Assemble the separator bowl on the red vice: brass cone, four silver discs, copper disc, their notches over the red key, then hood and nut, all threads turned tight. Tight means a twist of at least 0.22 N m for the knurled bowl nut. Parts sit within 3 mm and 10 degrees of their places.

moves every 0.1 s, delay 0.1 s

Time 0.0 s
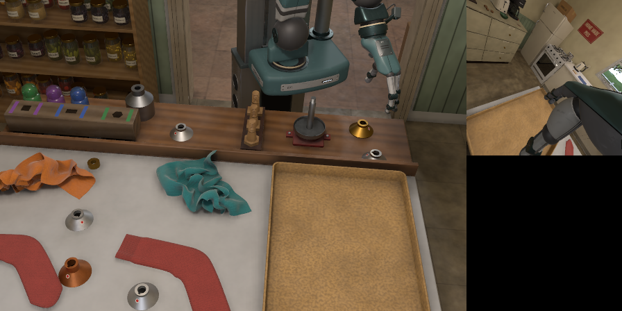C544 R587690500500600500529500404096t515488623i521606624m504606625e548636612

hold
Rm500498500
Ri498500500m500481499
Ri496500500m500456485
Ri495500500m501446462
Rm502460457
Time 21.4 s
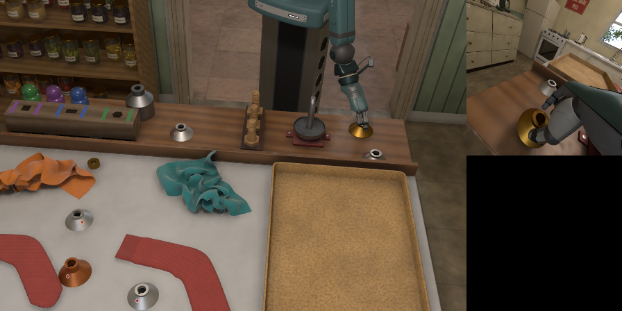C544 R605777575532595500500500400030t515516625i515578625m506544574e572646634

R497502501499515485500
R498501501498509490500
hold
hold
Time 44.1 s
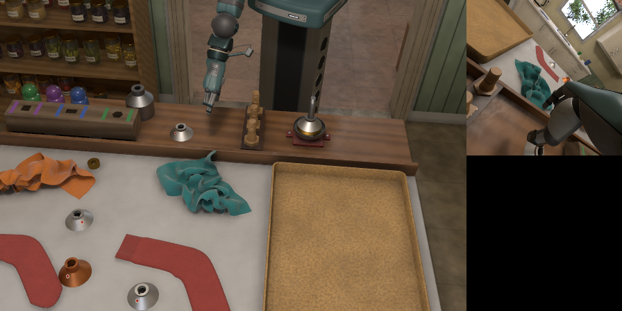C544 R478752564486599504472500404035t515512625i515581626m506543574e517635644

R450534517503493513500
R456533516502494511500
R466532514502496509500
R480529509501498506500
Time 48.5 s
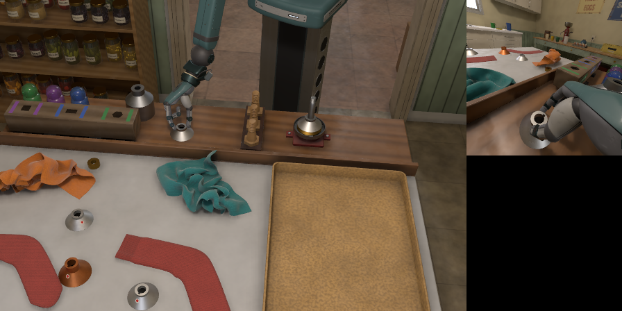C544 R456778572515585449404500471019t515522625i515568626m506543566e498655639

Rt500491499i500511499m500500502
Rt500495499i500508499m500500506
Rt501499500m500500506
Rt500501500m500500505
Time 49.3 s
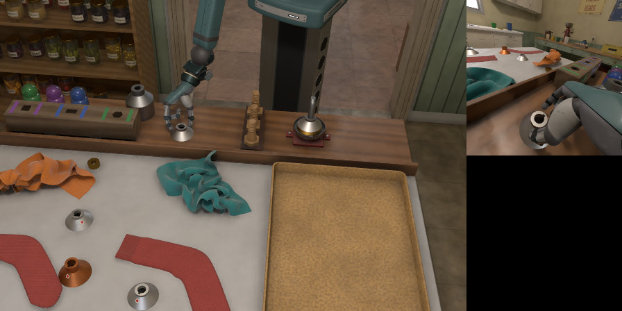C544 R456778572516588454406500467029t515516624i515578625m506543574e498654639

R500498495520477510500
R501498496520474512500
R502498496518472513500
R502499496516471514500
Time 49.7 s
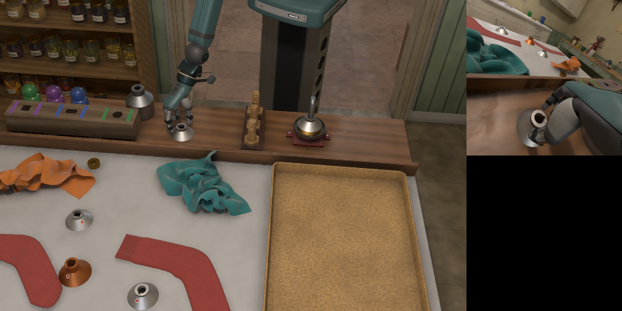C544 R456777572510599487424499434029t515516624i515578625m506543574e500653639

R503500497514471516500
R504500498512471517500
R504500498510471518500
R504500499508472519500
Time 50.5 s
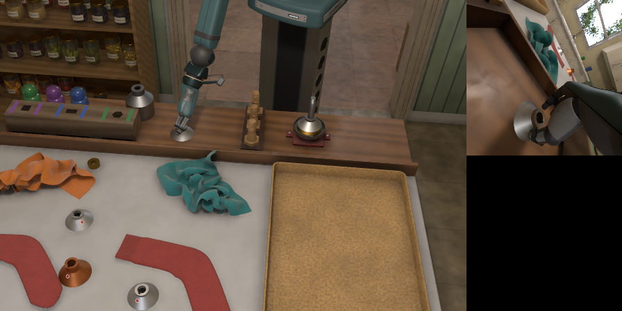C544 R457777571467594506483500402029t515516624i515578625m506543574e503653637

hold
R500500500
Rt500505500i500496500
R501500500
Rt500505500i500496500
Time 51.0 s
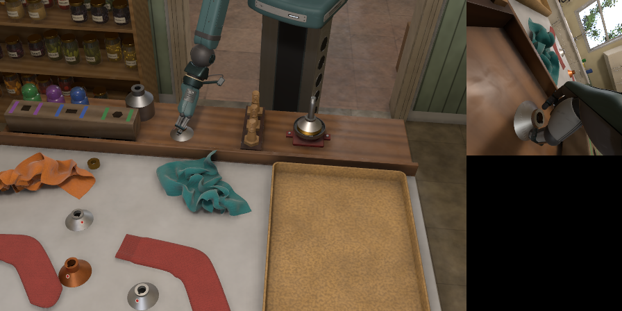C544 R457777571467594506483500401026t515518624i515576625m506543574e503653637

R501500500t500504500i500496500
Rt500504500i500496500
Rt500504500i500496500
Rt500504500i500496500
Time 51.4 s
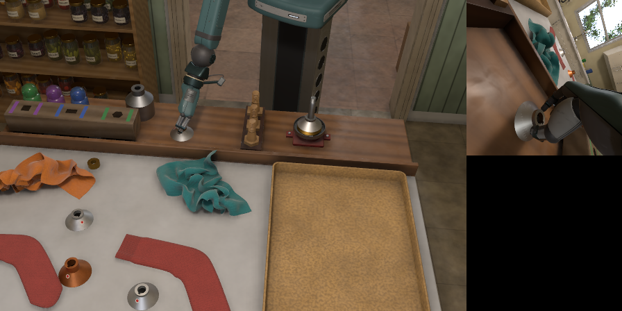C544 R458777571467594506483500401019t515523624i515571625m506543574e503653637

Rt500504500i500496500
Rt500502499i500498499
Rt500504499i500496499m500500497
R500500500500501499500
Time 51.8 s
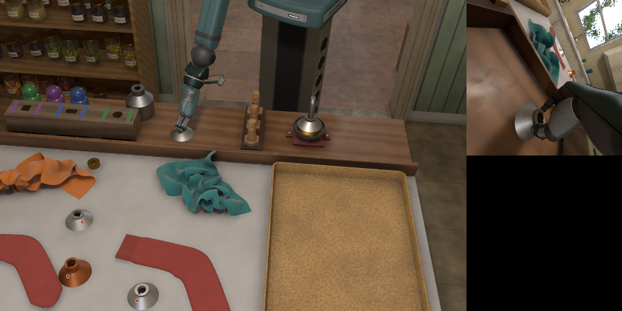C544 R458777571467594506483500401017t515525624i515570625m506543574e503653637

R499499500498508494500t500505499i500495499m500500497
R497499500496516488500m500500497
R496499500495521484500m500500497
R496499501494523484500m500500497
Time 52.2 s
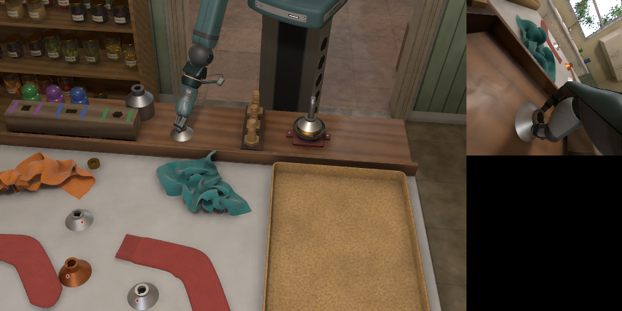C544 R457777571483598506464500407016t515525624i515569625m506543569e502653638

R497500502492524485500
R497500502491524486500
R497500502490524486500
R498500502489524487500
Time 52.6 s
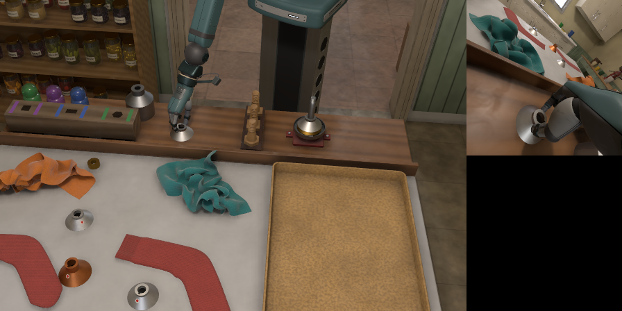C544 R457777571505600495433500425016t515525624i515569625m506543567e500653639

R498500503487523488500
R498501504486523489500
R499501504484522490500
R499501504483520491500
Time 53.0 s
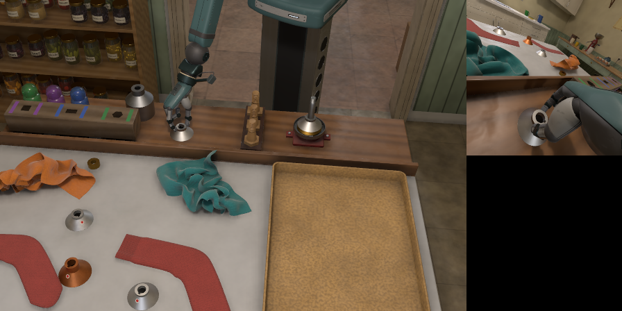C544 R457777572516594470412500452016t515525624i515569625m506543567e499653639

R500501504485517493500
R500502503488512495500
R500501502493506498500
R500501501497502499500
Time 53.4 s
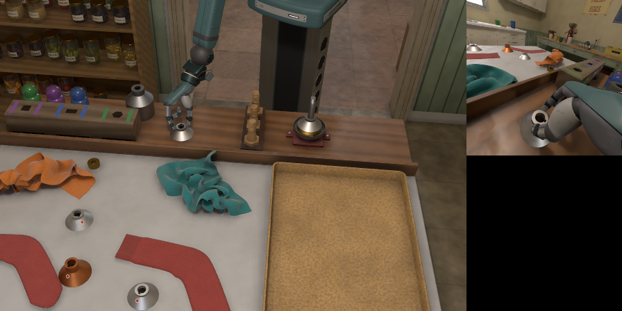C544 R457778572516586451405500469016t515525624i515569625m506543567e498654639

hold
hold
Rt500503500i501496500m500501499
Rt500501500i500499500m500501500
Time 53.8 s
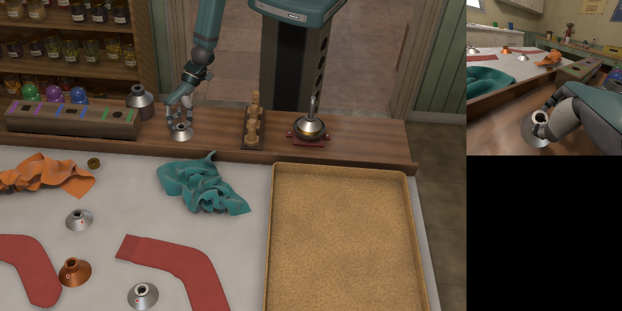C544 R457778572516586451405500469016t515525624i515569625m506543567e498655639

Rt500499500i500501500m500499500
Rt500497500i500503500m500499501
Rt500495500i500505500
R500500500500500500500t500493500i500506500m500500503
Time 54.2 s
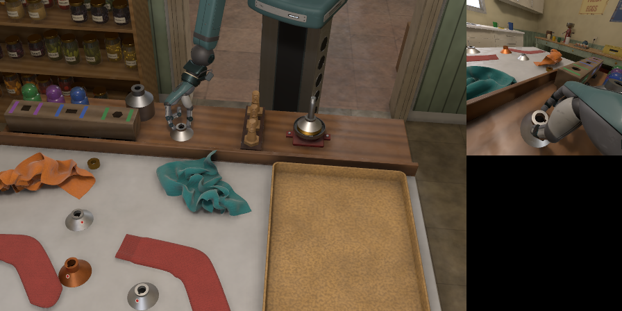C544 R457778572516586451405500469019t515523624i515571625m506543567e498655639

Rm500500505
Rm500501505
Rm500501504
hold
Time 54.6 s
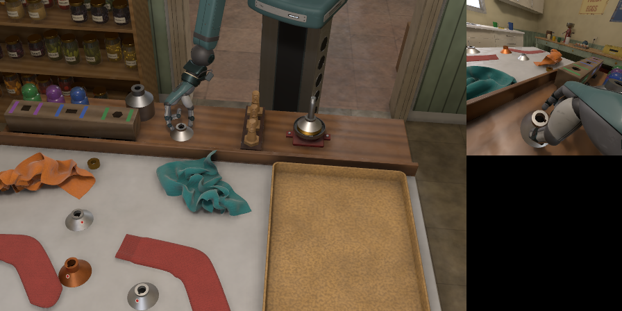C544 R457778572516586451405500469028t515517624i515577625m506543572e498655639

hold
hold
R500499500502499500500
R500499498509492503500
R500498496516484507500
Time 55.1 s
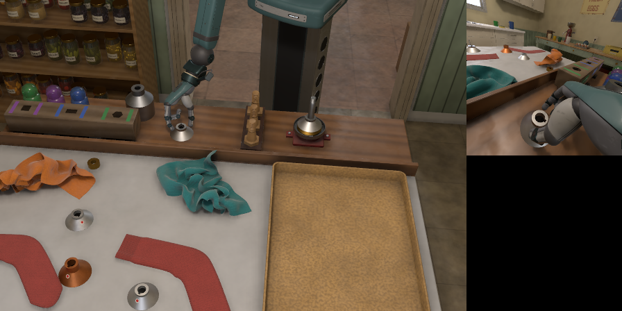C544 R457778572516588456406500465028t515517624i515577625m506544574e498654639

R500498496519478510500
R501498496519474512500
R502499496518472514500
R503499496516471514500
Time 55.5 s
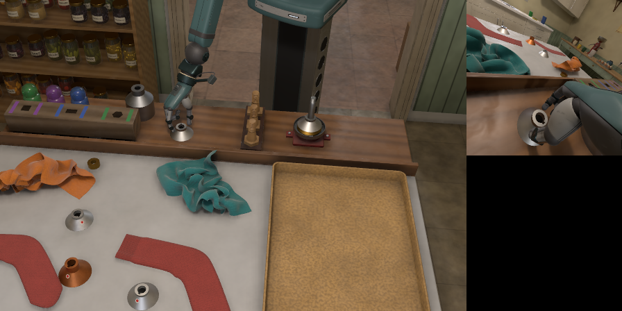C544 R457777572510599488425499434028t515517624i515577625m506544574e500653639

R503499497514472515500
R503499497511471517500
R504500498509471518500
R504501499508473518500
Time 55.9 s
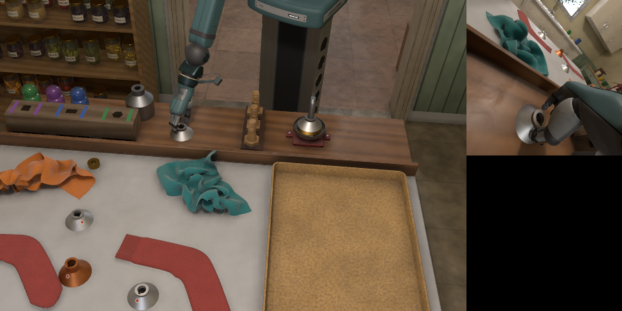C544 R457777571490599504455499411028t515517624i515577625m506544574e501653638

R504501500506479516500
R503501500503485512500
R501500500501492507500
hold
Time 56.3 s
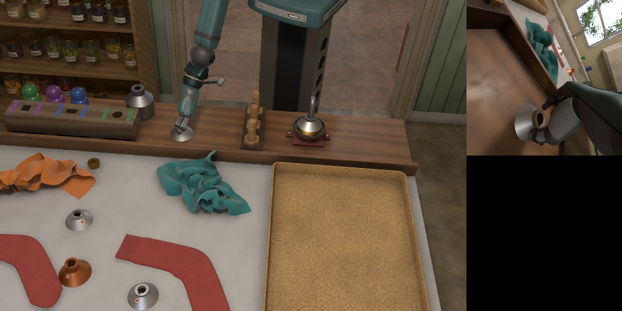C544 R458777571467594506482500402028t515517624i515577625m506544574e503653637

hold
R499500500500505496500
R498500500499509493500
R498499500498509493500
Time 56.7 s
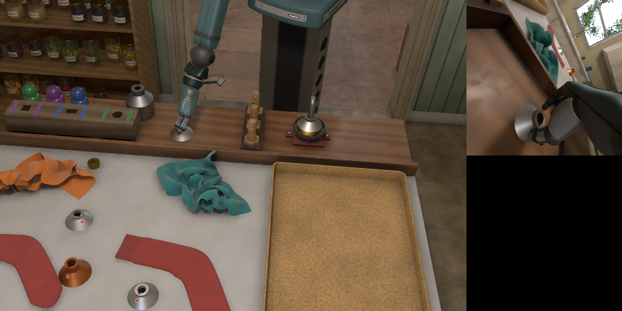C544 R457777571471595506478500402028t515517624i515577625m506544574e503653637

R499499500499507495500
R499499500499504497500
hold
hold
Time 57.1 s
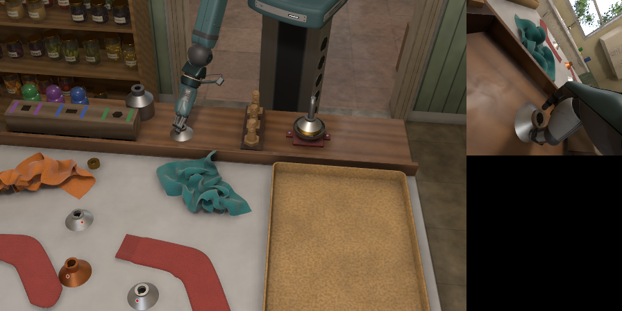C544 R457777571478597507470500405028t515517624i515577625m506544574e502653637

hold
Rt500505500i500495500
hold
Rt500505500
Rt500504500i500496500
Rt500504500i500496500
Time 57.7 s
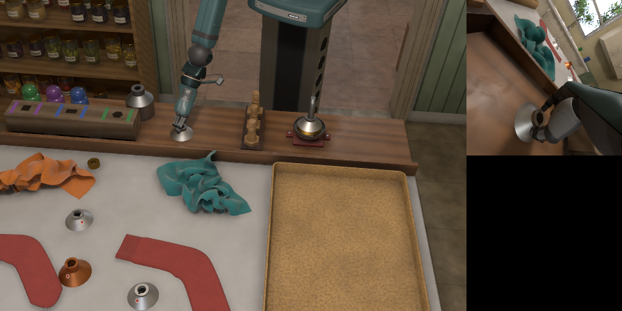C544 R457777571478597507470500405022t515521624i515572625m506544574e502653637

Rt500504500i500496500
Rt501500500i501500500
Rt501503499i501496499m500500499
Rt500505499i500495499m500500497
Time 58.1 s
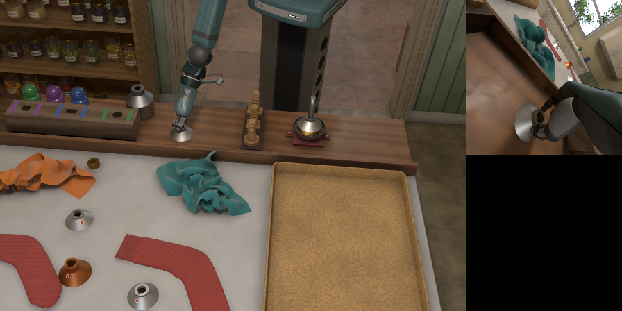C544 R457777571478597507470500405019t515523625i516570625m506544574e502653637

Ri500495499
R500500501499505497500m500500497
R498500501496513490500m500500497
R497499501494521486500t501505499m500500497
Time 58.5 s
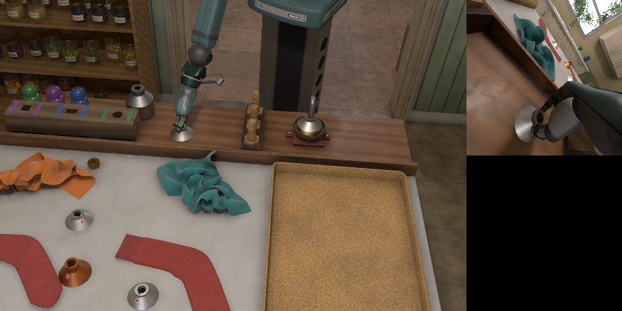C544 R457777571480598507468500405017t515525624i515569625m507544571e502653638

R497500501492524485500m500500497
R497500501490524486500
R497500502489525486500
R497500503488525487500
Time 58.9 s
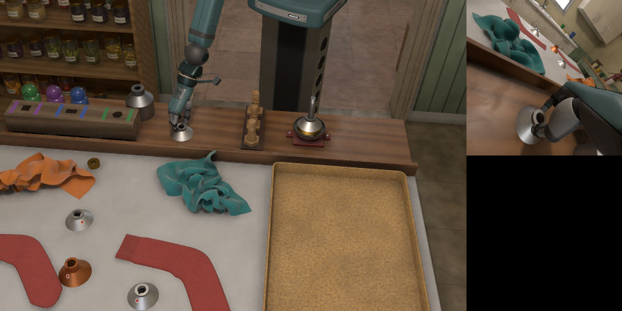C544 R457777571502600498439499421016t515525624i515569625m507544567e501653638

R498500504486524488500
R499501504484523489500
R499502504483523490500
R499502504483520491500
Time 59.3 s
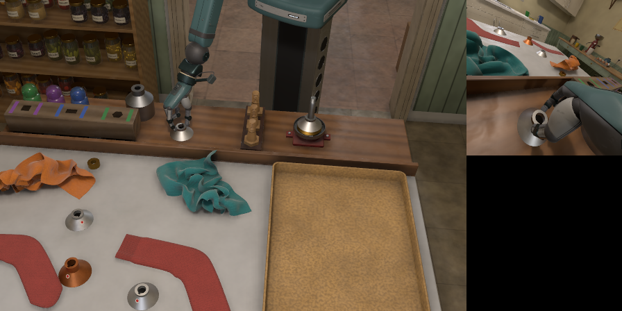C544 R457777572515595474414499448016t515525624i515569625m507544567e499653639

R500501504485515493500
R500501503490510496500
hold
R499500500499501500500
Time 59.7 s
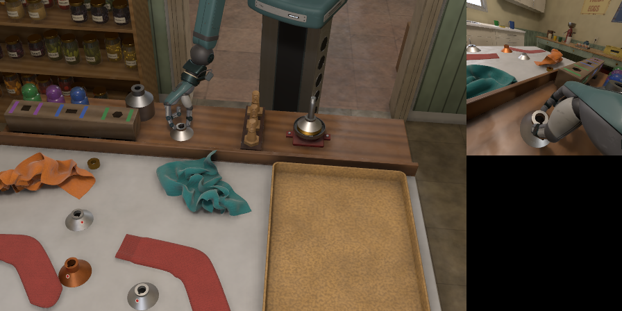C544 R457777572516585450405500470016t515525624i515569625m507544567e498654639

R500500500
hold
R500500500498502499500t501506499i501493499m500501499
R500501501494505498500t501507499m500501498
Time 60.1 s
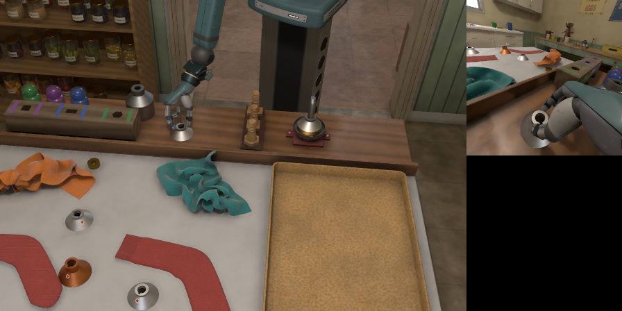C544 R457778572516585450405500470016t515525624i515569625m507544567e498655639

R500500502493505498500m500500497
R500497501496503499500i501493499m500500498
R501491499
R504483498500499500500
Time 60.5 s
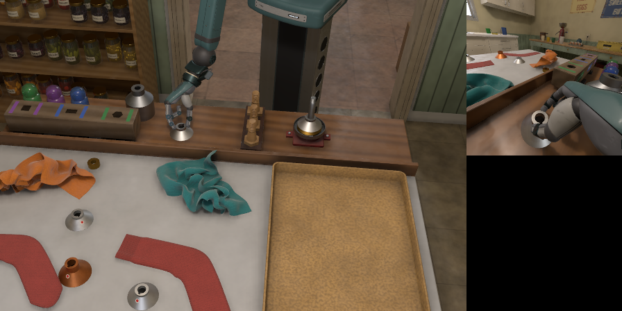C544 R457777573514581443403500476016t515525624i516569625m507544564e498654639

R512476495500498500500
R523472491500495500500
R534468487500493500500
R543465484500491500500
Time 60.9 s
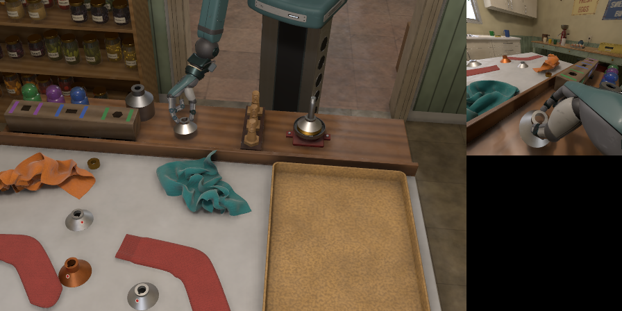C544 R463766570517581444404500471016t515525624i516568625m507545564e505645642

R548464484500491500500
R551463486500490500500
R551462487500490500500
R552462489500490500500
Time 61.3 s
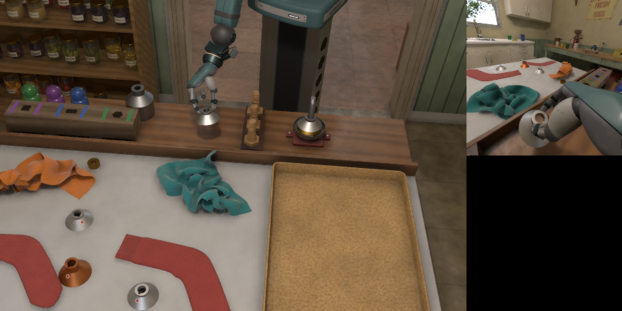C544 R481753564523581446408500460016t515525624i516568625m507545564e515635645

R554464491500490499500
R556467494500490499500
R559473496500489500500
R561481497500488500500
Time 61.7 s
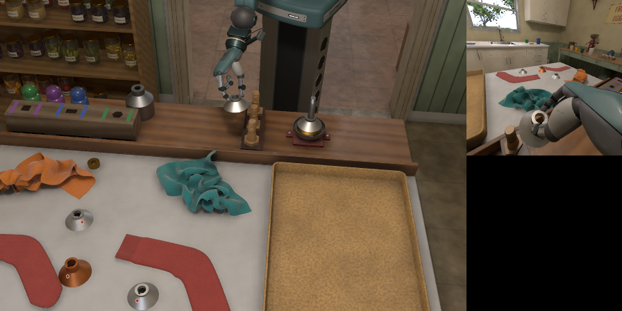C544 R506736561532581451416500445016t515525624i516568626m507545564e530623655

R563488499500487500500
R565494501500487499500
R565498505500487499500
R564500509500487499500
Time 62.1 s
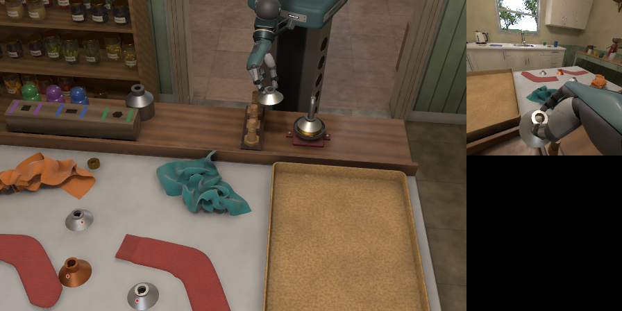C544 R532731561540581457428500431016t515525624i516568626m507545564e539620658

R559500510500488499500
R551500511500489499500
R538503510500492500500
R525508507500495500500
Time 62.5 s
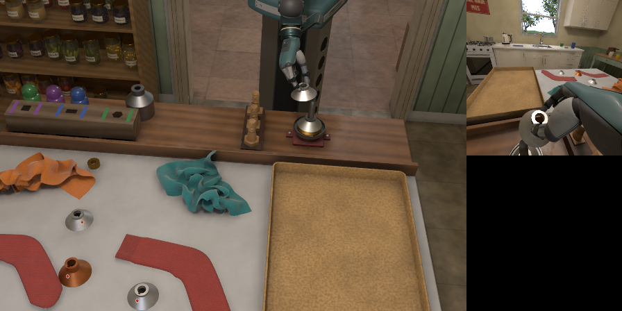C544 R555731566547581465440500420016t515525624i516568626m507545564e545619660

R514508503500497499500
R506505501
hold
hold
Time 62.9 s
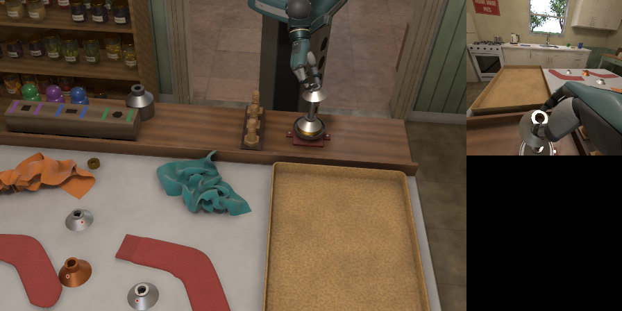C544 R560734567548581466443500418016t515525624i516568626m507545564e546620659

hold
R500507501
R499514501500500499500
R499517501500501499500
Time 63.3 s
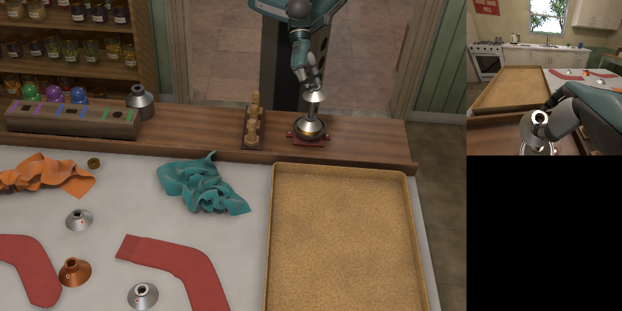C544 R560736568548581466443500418016t515525624i516568626m507545564e546621656

R499515501
R499514501
R500512500
R500512500
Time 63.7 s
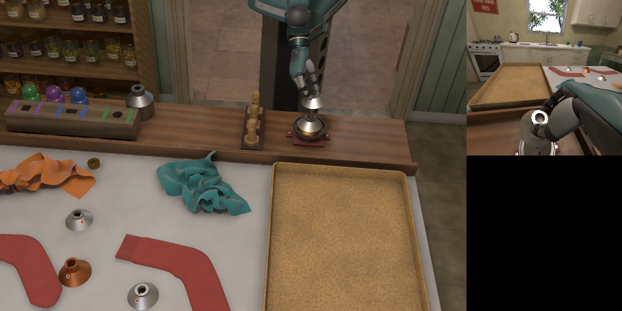C544 R559742568549580466442500419016t515525624i516568626m507545564e546624651

R500512500
R499512501
R500511500
R500507500
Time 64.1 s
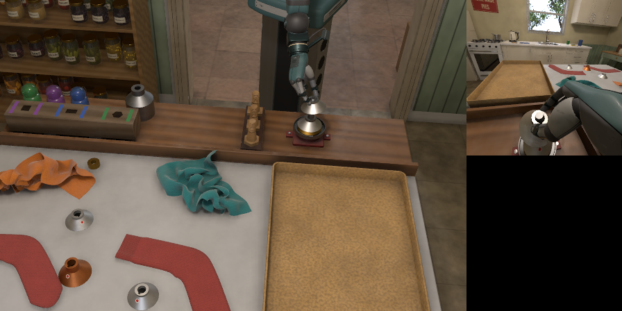C544 R559747568549580466442500419016t515525624i516568626m507545564e547626648

hold
hold
R499509500
R500519500
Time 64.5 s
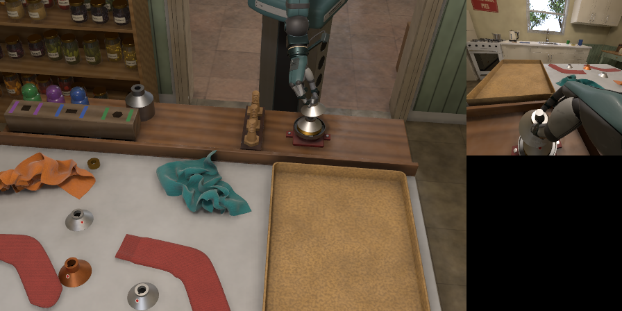C544 R560749568549580466442500419016t515525624i516569626m507545564e547628647

R500523500
R500522501
R499520501
R499517500
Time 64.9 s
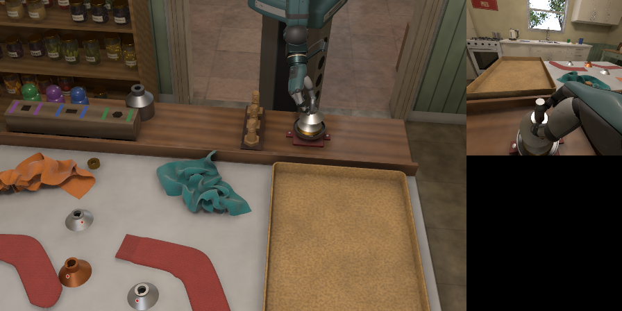C544 R560758568549580466442500419016t516526624i516569626m507545564e547635638

R499510500
hold
hold
Rt500503499i500496499m500500499
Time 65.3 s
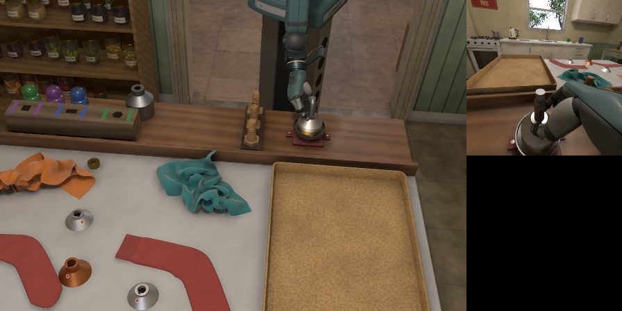C544 R559762568549580466442500419016t517525624i516568626m507545564e547637636

Rt499500500i500499500m500500501
Rt500498500i500502500m500500501
Rt500496500i500504500m500500501
Rt499490500i500511500m500499502
Rt499487500i500514500m500499505
Rt499490500i500510500m500499507
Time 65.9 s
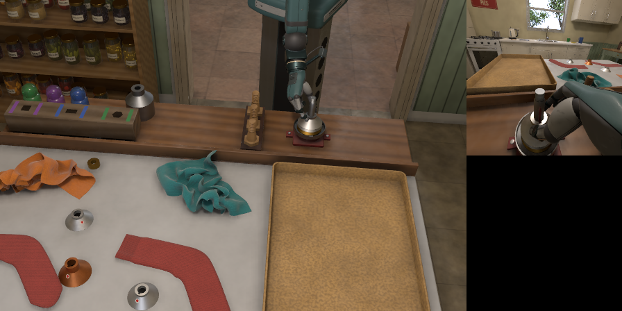C544 R559762568548580466442500419024t516520624i516574626m507544565e547637636

Rm500500506
Rm500500504
Rm500500503
hold
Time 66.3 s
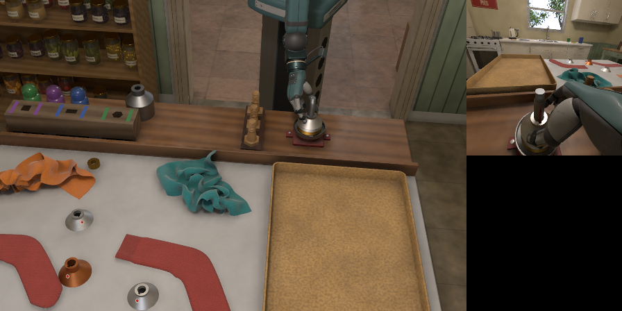C544 R559762568548580466442500419038t515510624i516583626m507543574e547637636

hold
R500490500
R500474500
R500460501
R500453501
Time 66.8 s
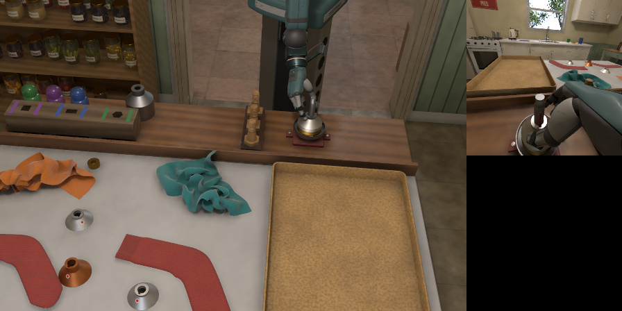C544 R559755568549580466442500419039t515510624i516583626m507543574e547630644

R500451500
R501450500
R501456500
R501465500
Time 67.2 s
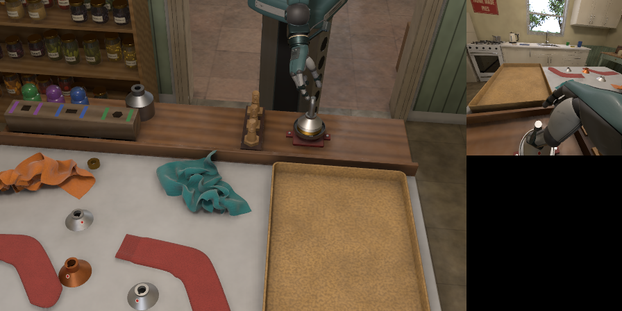C544 R559736568549580466442500419039t515510624i516583626m507543574e546621657

R500479500
R500491500
hold
hold
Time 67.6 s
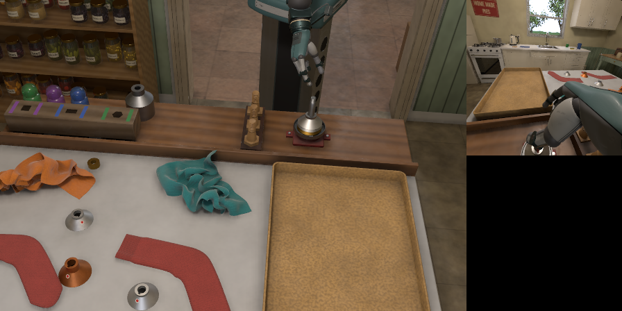C544 R559726568549580466442500419039t515510624i516583626m507543574e546617666

hold
B502500497
B509500489
B519500477
R498501498 B529499464
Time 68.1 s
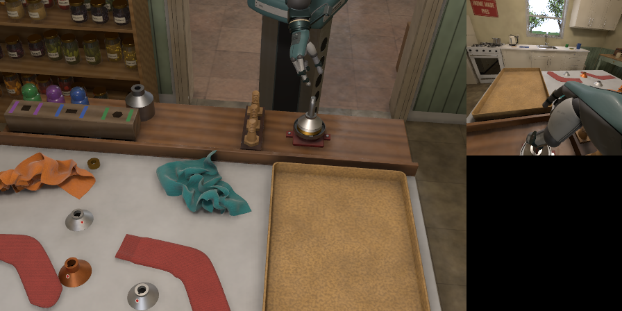C544 R557726567548580465441500419039t515510624i516583626m507543574e544617664

B537498452
B545498442
R499500500 B551497436
B556496429
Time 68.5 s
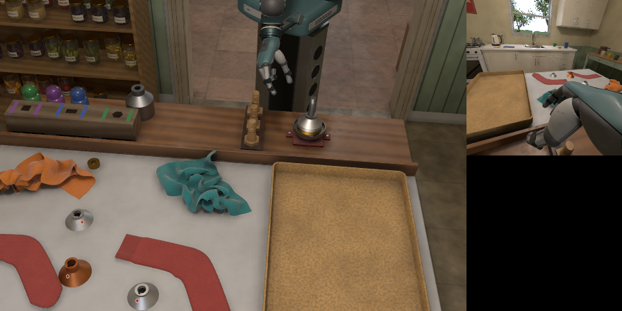C544 R524726554542580458429500430039t515510624i516583626m507543574e523617650

R498500500 B560496425
B562496424
B562495423
B560495424
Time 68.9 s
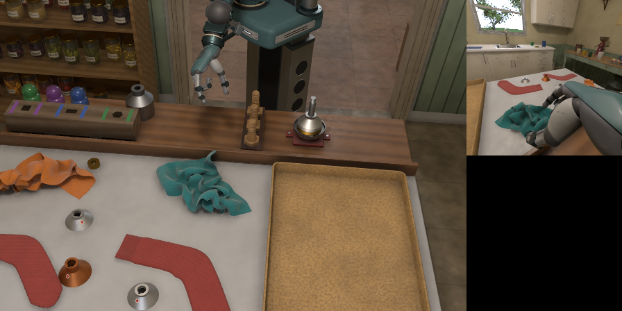C544 R472726544531581450415500448039t515510624i516583626m507543574e493617639

B556496431
B552497437
B545497444
B538498451
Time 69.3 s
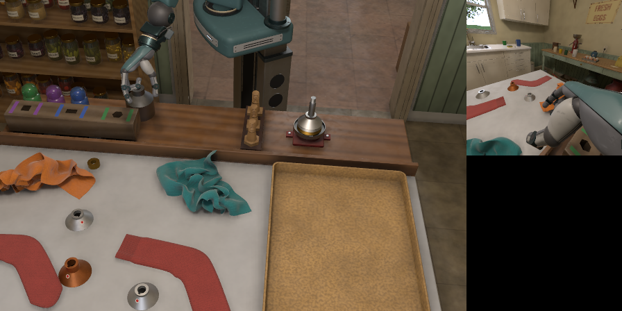C544 R424726546520581444406500466039t515510624i516583626m507543574e466617634

B530498463
B520499476
R502499500 B510499488
B503499499
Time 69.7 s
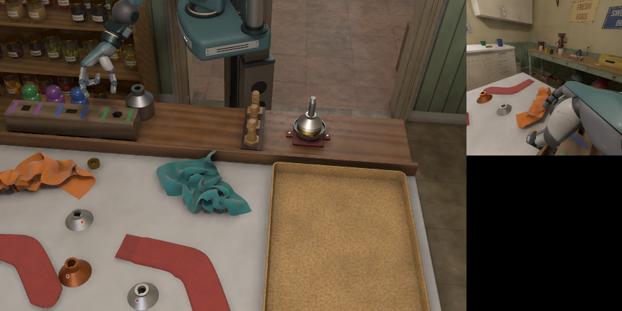C544 R402726550515580443403501475039t515510624i516583626m507543574e455617634

B503499508
R500500500 B507499519
B511499530
B514500541
